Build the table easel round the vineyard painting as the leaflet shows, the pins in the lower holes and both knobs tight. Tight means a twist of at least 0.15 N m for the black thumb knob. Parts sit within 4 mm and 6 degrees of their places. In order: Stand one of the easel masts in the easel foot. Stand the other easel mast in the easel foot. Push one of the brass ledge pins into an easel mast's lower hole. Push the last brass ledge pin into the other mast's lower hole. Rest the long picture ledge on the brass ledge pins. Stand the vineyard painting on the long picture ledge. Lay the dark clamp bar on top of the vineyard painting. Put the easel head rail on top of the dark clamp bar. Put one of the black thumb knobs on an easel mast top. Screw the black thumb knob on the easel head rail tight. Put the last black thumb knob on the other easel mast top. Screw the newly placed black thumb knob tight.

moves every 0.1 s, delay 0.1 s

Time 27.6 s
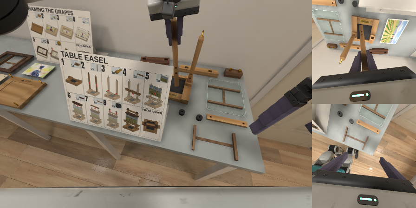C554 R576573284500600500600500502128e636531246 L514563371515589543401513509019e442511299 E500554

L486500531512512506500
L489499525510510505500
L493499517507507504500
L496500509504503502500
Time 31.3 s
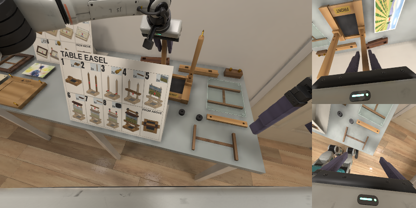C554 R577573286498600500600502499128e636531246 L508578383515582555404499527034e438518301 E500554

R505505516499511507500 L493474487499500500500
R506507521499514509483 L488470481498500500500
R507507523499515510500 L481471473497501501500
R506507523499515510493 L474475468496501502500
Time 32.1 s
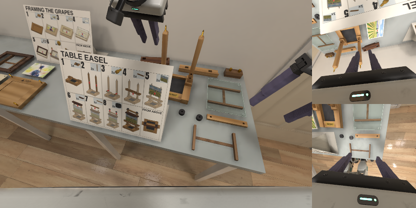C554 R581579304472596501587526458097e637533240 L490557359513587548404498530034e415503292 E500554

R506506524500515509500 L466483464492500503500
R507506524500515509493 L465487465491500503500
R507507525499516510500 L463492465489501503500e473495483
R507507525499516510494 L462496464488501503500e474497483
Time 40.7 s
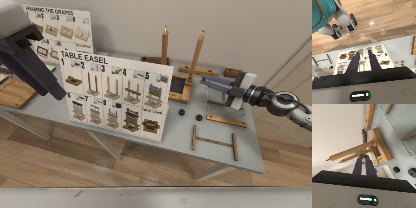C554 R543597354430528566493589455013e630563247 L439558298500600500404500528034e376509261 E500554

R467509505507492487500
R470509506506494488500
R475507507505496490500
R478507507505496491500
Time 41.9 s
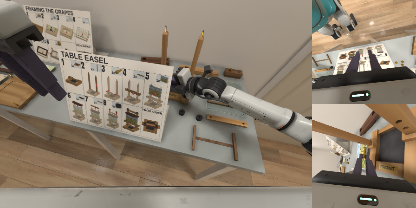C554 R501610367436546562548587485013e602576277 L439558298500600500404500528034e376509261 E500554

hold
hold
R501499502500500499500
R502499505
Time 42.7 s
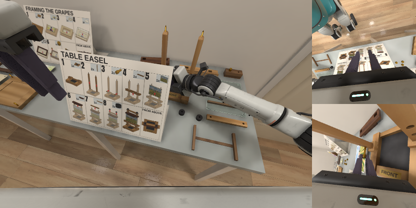C554 R502610371437546563549586486013e601575279 L439558298500600500404500528034e376509261 E500554

R501500505
R501500503
hold
hold
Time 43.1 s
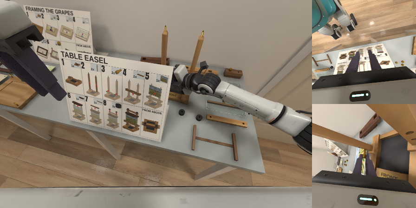C554 R502610372437546563549586486013e601574280 L439558298500600500404500528034e376509261 E500554

hold
R501500503
R502500505
R502500508
R503500511
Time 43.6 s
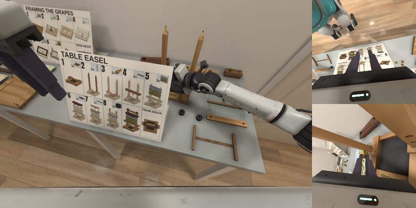C554 R503610375437546563549586486013e600573281 L439558298500600500404500528034e376509261 E500554

R503500509
R502500506
R501500503
hold
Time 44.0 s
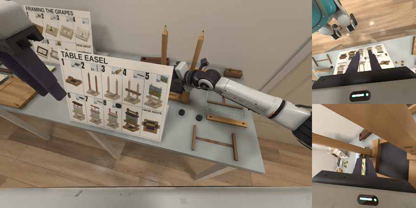C554 R504610377437546563549586486013e600572283 L439558298500600500404500528034e376509261 E500554

hold
R501500501500500500514
R501500501500500500511
hold
hold
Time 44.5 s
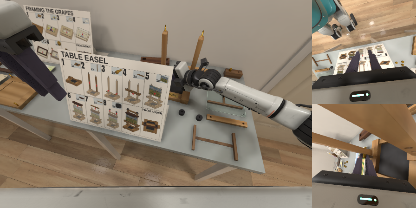C554 R504610377437546563549586486013e600571283 L439558298500600500404500528034e376509261 E500554

hold
hold
hold
hold
R506496495
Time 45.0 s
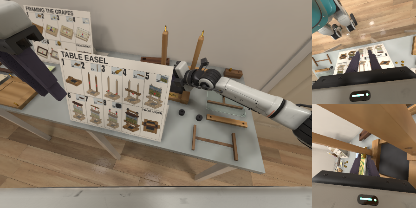C554 R504610377437546563549586486024e600571283 L439558298500600500404500528034e376509261 E500554

R512492489
R514490485
R513490486
R508494492
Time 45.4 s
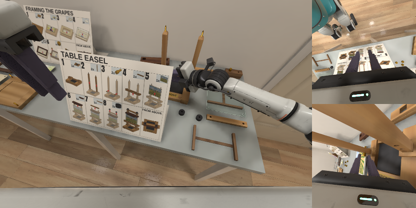C554 R510606371437546563549586486024e607570278 L439558298500600500404500528034e376509261 E500554

R502499497
hold
hold
R500499500
R500495500e501492502 L500495500e501493499
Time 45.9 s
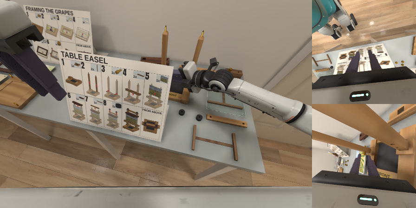C554 R510606371437546563549586486024e608570278 L439558298500600500404500528034e376509261 E500554

R500488500e501485502 L500488500e501486499
R500484500e500482501 L500484499e500483500
R500486500e499485500 L500486499e500485501
Re499493500
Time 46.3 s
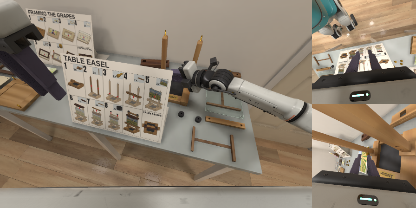C554 R510606371437546563549586486024e608569278 L439558297500600500404500528034e376509261 E500554

R500499500
hold
hold
L500499500
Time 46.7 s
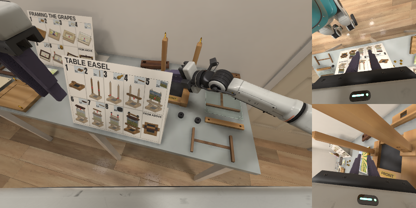C554 R510606371437546563549586486024e608569278 L439558297500600500404500528034e376509261 E500554

R501499500
R505497498498502502500
R511494495496505505500
R518490491495508508500
R523487488493510511500
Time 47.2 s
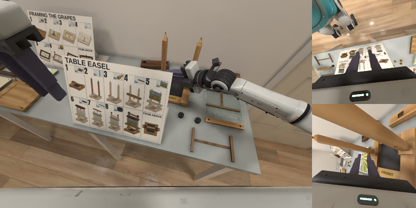C554 R515603369439545565542588478024e611570274 L439558297500600500404500528034e376509261 E500554

R525485487492511512500
R526484488492511512503
R526485488492511512500
R526486488492512512500
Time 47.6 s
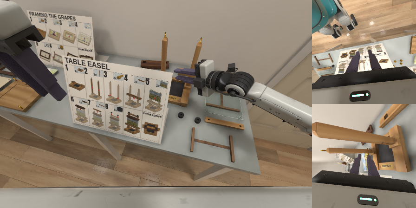C554 R525597364442543569523590464024e619570264 L439558297500600500404500528034e376509261 E500554

R527488489492512513500
R529490491492511513504
R531492495492511512500
R533495497492512511500
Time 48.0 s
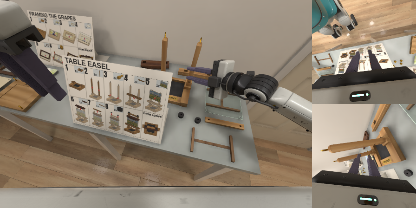C554 R539592360447541574496586449028e625567254 L439558297500600500404500528034e376509261 E500554

R535499500492512512500
R537502503492512512500
R539505506492512512503
R541508508492512511500
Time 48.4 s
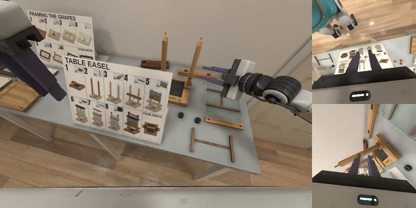C554 R553592360453542577474577442031e630562247 L439558297500600500404500528034e376509261 E500554

R542510511491511511500
R542511513491512511500
R541511515492512511500
R538512516492512511500e501495504
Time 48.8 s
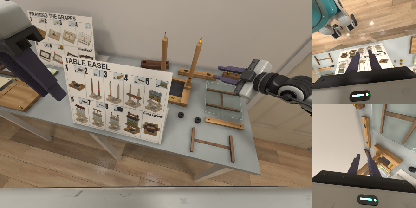C554 R573597366460545580449561439031e632559245 L439558297500600500404500528034e376509261 E500554

R535511519491512511500e498501508
R532510520491512511500e495507510
R528510521491512511500
R526509523491513510500
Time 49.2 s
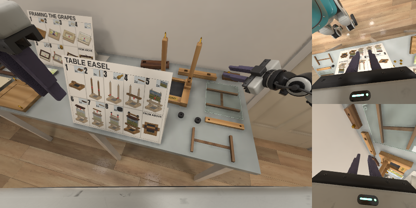C554 R586601374465549580431545443031e630560249 L439558297500600500404500528034e376509261 E500554

R523509525491513510500
R520508526491512510500
R519508526491512510500
R518508527491513510500
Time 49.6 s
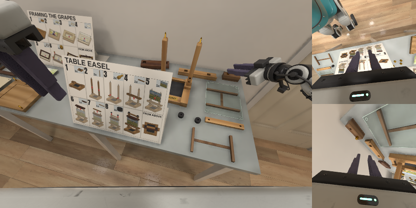C554 R596605387472557578415522453031e624565260 L439558297500600500404500528034e376509261 E500554

R517508527491513510500
R517507526491512510500
R514506522492510508500
R510504516495508506500
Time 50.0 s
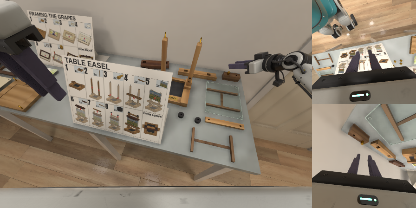C554 R603608398476563574406503466031e615565273 L439558297500600500404500528034e376509261 E500554

R505502508498505503500
R502501503
hold
R501500500
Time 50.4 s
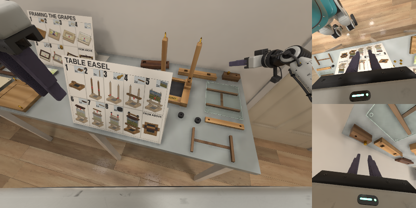C554 R604609400477564573404500470031e613565275 L439558297500600500404500528034e376509261 E500554

hold
hold
R500507500
R500515500499501500500
R500521499
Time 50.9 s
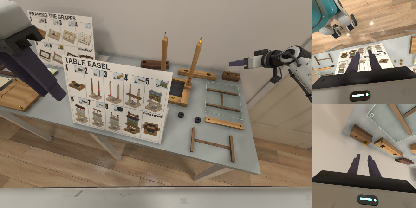C554 R604612400478564573404500471031e612566276 L439558297500600500404500528034e376509261 E500554

R501523499500501499500
R500522500
R500519500
R500514500
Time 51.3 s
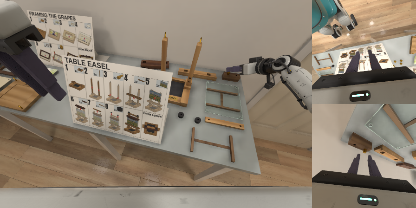C554 R604620400479565573404500472031e610569276 L439558297500600500404500528034e376509261 E500554

R500509500
R500504500
hold
hold
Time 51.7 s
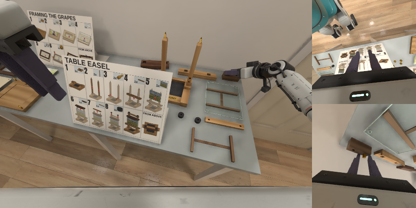C554 R604624400479564573404500472031e609570276 L439558297500600500404500528034e376509261 E500554

R500500500500500500469
hold
hold
hold
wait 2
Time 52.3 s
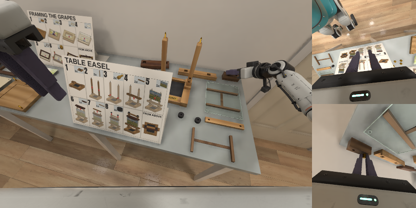C554 R604624400479564573404500472013e609570276 L439558297500600500404500528034e376509261 E500554

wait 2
R500493500
R500485500
R501476500
R499471500
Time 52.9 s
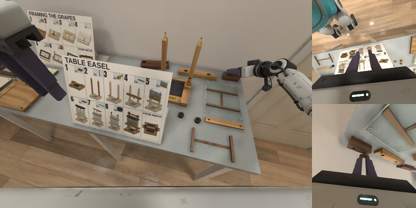C554 R604618400479564574404501472013e611568275 L439558297500600500404500528034e376509261 E500554

R496473496499498498500
R492481492499495494500
R487489488498492490500
R483496484498490487500
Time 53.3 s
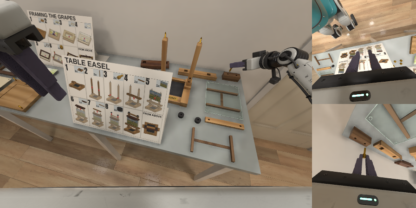C554 R602610397480566572406506467013e616564273 L439558297500600500404500528034e376509261 E500554

R481499482498489486500
R481499481498489486500
R481498482498489486500
R482499482497489486500
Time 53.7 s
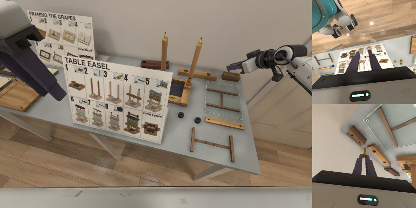C554 R593608388484573567417527451013e619562270 L439558297500600500404500528034e376509261 E500554

R482499483497489486500
R482499483497488486500
R482499483497488486500
R482498483498489486500
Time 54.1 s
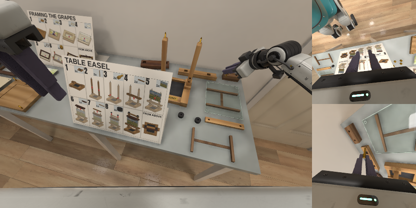C554 R585608381490578562435541437013e620560269 L439558297500600500404500528034e376509261 E500554

R483499484498489487500
R484499484497488487500
R484499485497487487500
R484500486497487487500
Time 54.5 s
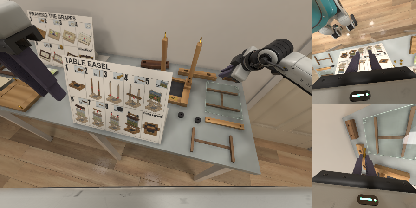C554 R578607373495581558457551425013e620558270 L439558297500600500404500528034e376509261 E500554

R485501486497488487500
R485501486497487488500
R485501487497487488500
R486501488497487488500
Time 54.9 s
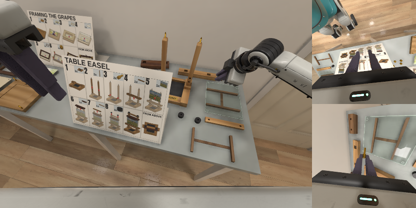C554 R573608368500584555479553418013e619558273 L439558297500600500404500528034e376509261 E500554

R487501488497487488500
R488501488497486489500
R488502489497486489500
R487502490497486489500
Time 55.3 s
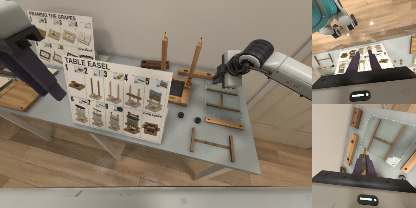C554 R566608362504586552509551415013e617557275 L439558297500600500404500528034e376509261 E500554

R487502491497486489500
R488502492498486489500
R487503493498486488500
R487503493498487488500
